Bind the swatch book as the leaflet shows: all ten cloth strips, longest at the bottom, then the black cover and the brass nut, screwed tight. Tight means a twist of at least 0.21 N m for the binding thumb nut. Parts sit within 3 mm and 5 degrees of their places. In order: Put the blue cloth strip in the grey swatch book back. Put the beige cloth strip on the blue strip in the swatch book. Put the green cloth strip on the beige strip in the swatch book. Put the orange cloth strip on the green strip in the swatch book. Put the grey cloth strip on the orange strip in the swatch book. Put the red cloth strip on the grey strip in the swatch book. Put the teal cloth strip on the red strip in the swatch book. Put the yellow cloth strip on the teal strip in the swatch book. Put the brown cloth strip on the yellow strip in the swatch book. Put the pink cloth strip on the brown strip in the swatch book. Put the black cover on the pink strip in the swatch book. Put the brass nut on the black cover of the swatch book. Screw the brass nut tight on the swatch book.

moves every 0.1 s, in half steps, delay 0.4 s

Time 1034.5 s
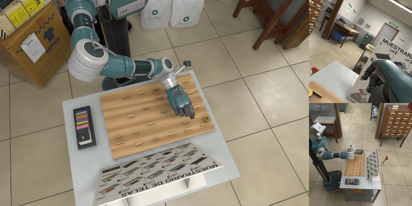C565 R546706337531590469543458420035t516513611i515582612m506543574r490540566l478539560e457626347

R562552507525470535500e554554517
R542558505520476524500e535570510
R520552504512484512500e512570501
R503534501504492505500e501544497
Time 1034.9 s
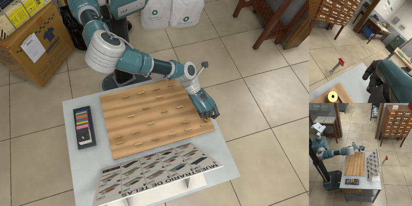C565 R564711339511599490571485431035t516513611i515582612m506543574r490540566l478539560e469626351

Re499518498
hold
hold
hold
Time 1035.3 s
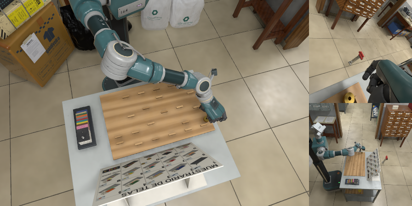C565 R570721339500600500581500441035t516513611i515582612m506543574r490540566l478539560e474638353

Rt500498503i500503504m499500504
Rt501491509i502511511m499502521
Rt500484512i505518512m499523542
Rt500480508i505516507m500555543
Rt499485503i506510502m501552526
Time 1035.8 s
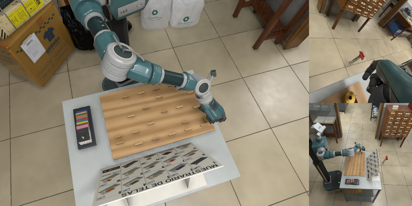C565 R569722339500600500581500441036t515512612i515583613m506543575r490540566l478539560e474638352

Rt500493500i504504500m501535507
Rt499497500m501516500
Ri501501500
hold
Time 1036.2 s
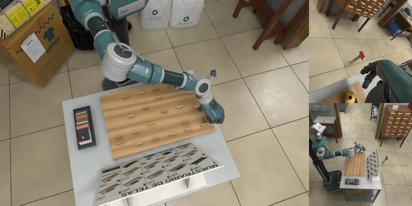C565 R569722339500600500581500441092t516491624i521604625m506590626r490540566l478539560e474638352

Rt500499500
hold
hold
R495514504t500511502i500494501m500495500
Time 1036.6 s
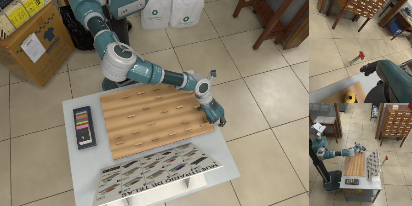C565 R569722339500600500581500441096t515488623i524605625m506606626r490540566l478539560e474638352

R491528504t500512502i500489501m500489500
R491532504t500511501i500490500m500489500
R495526502t500510500i500494499m500489500
R499522503t500509500i500493499m500489500
R502518504t500510500i500490500m500488500e496526502
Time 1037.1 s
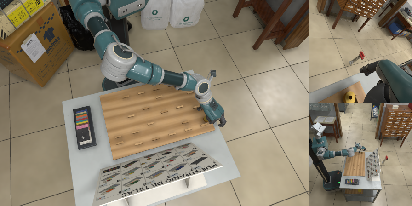C565 R569724340500600500581500441093t515494624i524599626m506603626r490540566l478539560e474640352

R500510504t500510500i500490500m500488500e498520501
Rt500509500i500489500m500493500
Rt500507500i500496500m500494500
Rt500502500i500496500
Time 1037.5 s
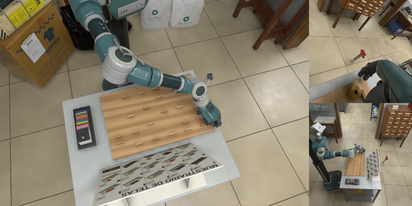C565 R568729340500600500581500441066t515507625i524588626m506587626r490540566l478539560e474644352

R501500502t500499499m500499499
Rt500504499i500496499m500497499l500500499
Ri500495500m500495500l501500500
Ri500495500
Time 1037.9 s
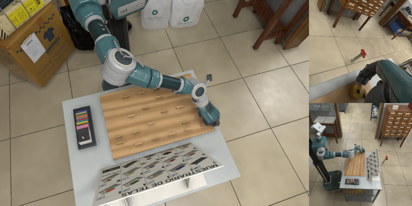C565 R568730340500600500581500441045t515517625i524577626m506577626r490540566l478539560e473645352

Rt500504500i500495500m500496500
Ri500494500m500495500
Rt500503500i500495500m500495500
Rt500503500i500495500m500495500
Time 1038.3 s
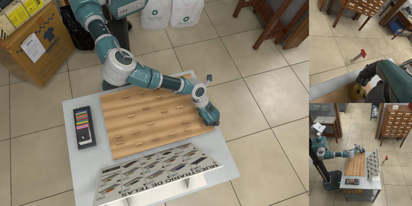C565 R568731339500600500581500441037t515520624i524572626m506572625r490540566l479539559e473645352

Rt500503500i500494500m500495500
Rt500504500i500494500m500495500
Rt500499500i500499499m500498500
Rt500506499i499496499m500498499
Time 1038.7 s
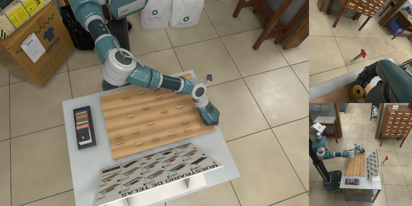C565 R568731339500600500581500441028t515524624i524566626m506567625r490540566l479539559e473645352

Rt501513497i499494498m500495498r500500497l500500498
Rt502518495i499491497m500493496l500500497
R499498503r500500497
R499494503t502517496i498490497m499492497r500500497l501500497
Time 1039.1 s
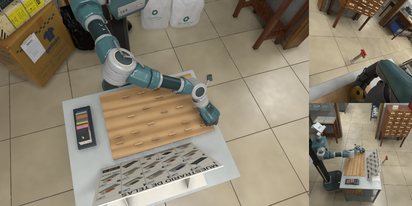C565 R568730339500600500581500441024t515524624i524563626m506563626r490540566l479539559e474645352

R501484502t501511498i498493498m499494499r500500497
R501476502t502511498r500500497l501501498
R501470502r500500497l500500498
R499466503t502512497l500500498
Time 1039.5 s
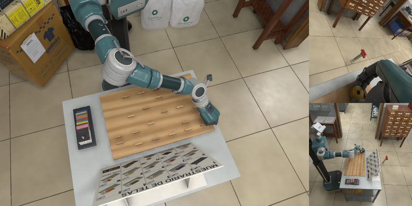C565 R568730340500600500581500441021t515527624i524562625m506563625r490540562l479539556e473645352

R499472503
R501484502r499501498l500501499
hold
hold
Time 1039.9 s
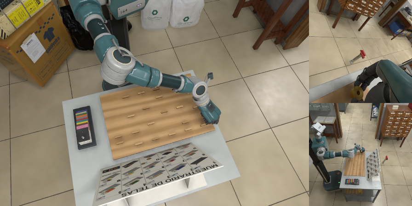C565 R568725340500600500581500441021t515526624i524562625m506562625r491540559l479539553e472641352

Rr500502499l500501499
R499484503
R499458503500502500500
R493432503498508495500
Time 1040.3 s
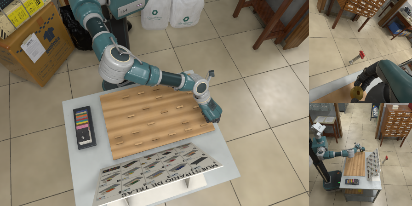C565 R568722339500600500581500441021t515526624i524562625m506562625r490541557l479540552e472640351

R484416503491518484500
R457426497486528478500
R422456493486538473500t501513497i499492498r500501499l500501500
R400482488488542474500t501515496m500494497
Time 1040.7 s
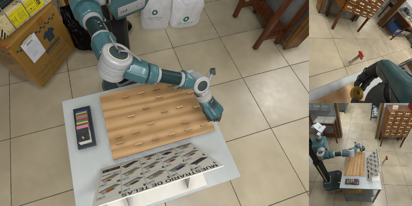C565 R567714340502600499579498439021t515526624i524562625m506562625r490542556l478541551e470635350

R395496486494544481500t501517495i499491497m500493496
R396500488499544487500t502517495i499490497
R398502487503544492500
R395502486505546498500i498491497
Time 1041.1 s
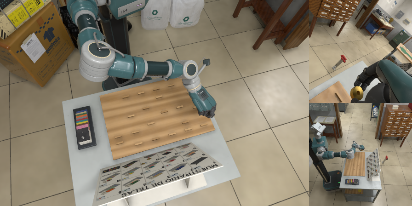C565 R553703337517598487559479422021t515526624i524562626m506562625r490543556l478542551e455631345

R394502484506546499500
R395502486505544498500
R395504486505544498500
R395504486505546498500e437502502
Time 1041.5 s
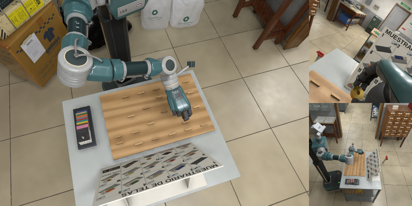C565 R530703334519596482528477407020t514527624i525562626m506562625r490543556l478542551e440633343

R395502486505546498500e439500506
R394502484505546498500
R394502484506546499500
R395502486504546498500
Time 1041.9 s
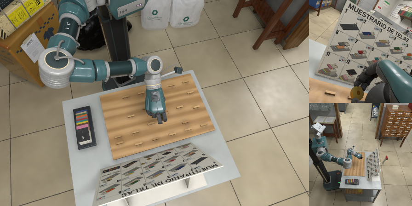C565 R507703330516597480495480402020t514527624i524562626m506562624r490543556l478542551e426634343

R395502486504546498500t504517495i498490497m500493498
R395502486504544498500
R395500486502544499500
R397500485504546498500t502514496i498491497m500494498
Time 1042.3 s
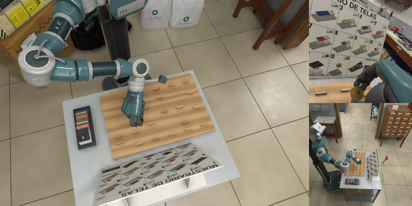C565 R484703326512597478461484409020t514527624i524562626m506562624r490543556l478542551e412635345

R399500484505546498500t501512497m500495498
R396500483509544500500i498492497e439496534
R396498483518544501500
R400502482522544501500t502514497
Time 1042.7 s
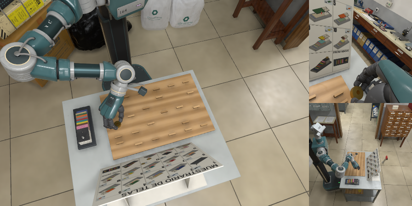C565 R458704322506597478430488430021t516527624i524562626m506562625r490543556l478542551e397637351

R402510483524542500500t502516496i499491497m500494498
R422524487522536499500t502512497i499492498m500496498
R451536494513526501500
R477532497507516501500t502514497m500494498
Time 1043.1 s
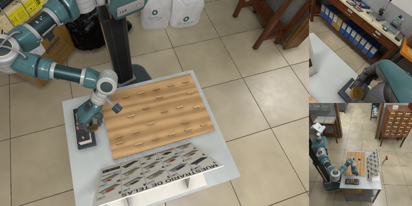C565 R438704319501599488412495452021t515526624i524562625m506562625r490543556l478542551e385637358

R494516501t502512497m500495498
hold
hold
hold
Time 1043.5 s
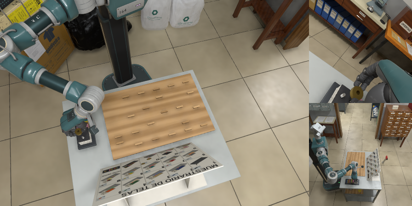C565 R426711317500600500404500471021t515527624i524562626m506562625r490543556l478542551e381638361

R508500494
R516504486
R518508485
R513508490
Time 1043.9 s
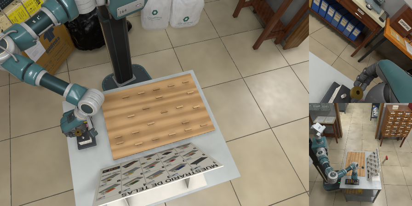C565 R426711316500600500404500471021t516527624i524562626m507562625r490543556l478542551e381638360

R507504497
hold
hold
hold
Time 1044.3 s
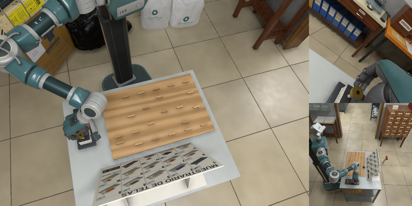C565 R429713313500600500404500471021t516527624i524562626m507562625r490543556l478542551e385639358

R499500503
R499502503
R500504504
R502504504
R502506504
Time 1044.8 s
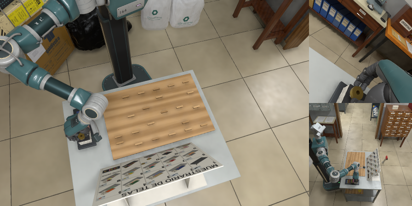C565 R429714313500600500404500471021t516527624i524562626m507562625r490543556l478542551e385639358

R501506502
hold
hold
hold
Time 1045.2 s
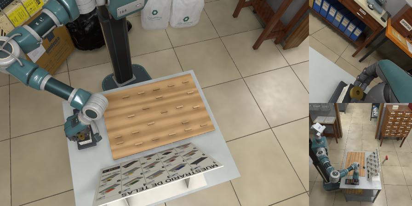C565 R429715313500600500404500471021t516527624i524562626m507562625r490543556l478542551e386639357

R499502503t501512497m500496499
R501504502
R501504502t501511497i498493498m500497499
R502504504500506500500
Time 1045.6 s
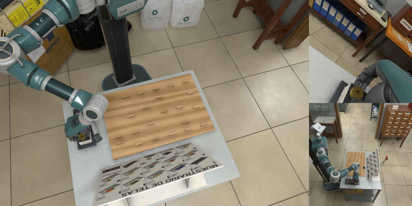C565 R429715313500600500404500471021t516527624i524562626m507562625r490543556l478542551e386639357

R500502504497544499500e525496482
R500502504497584499500
R500502504500602500500t503512497m500496499
R500502504500604500500t503514497i499492498m499495499
